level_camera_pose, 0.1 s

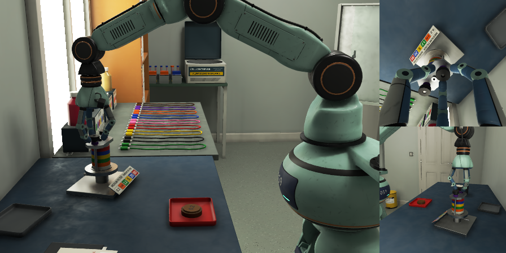R -280 344 1159, 0 100 0, -100 0 2, 35, tips 0 -25 146, 22 13 147, -22 13 147. Base. Camera 516, 0 26 96, 100 0 0
R430586540500600500400500502035t500500500i500500500m500500500 B500500500

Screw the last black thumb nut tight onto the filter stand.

R430586540501600501410501456035
